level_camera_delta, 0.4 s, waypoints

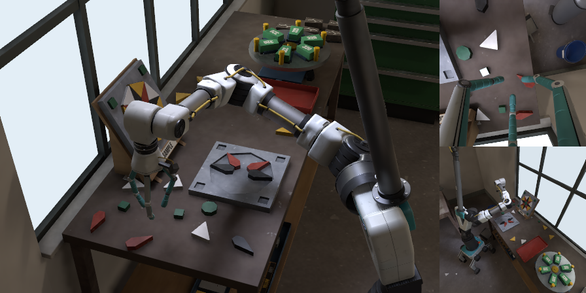R -189 1063 1107, 0 100 -1, -87 0 -48, 46, tips 0 -30 199, 26 15 199, -26 15 199. Base. Camera 1974, -1 61 79, 100 1 0

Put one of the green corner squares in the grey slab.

R400549611501541500500t500500500i500500500m500499500 B500500500
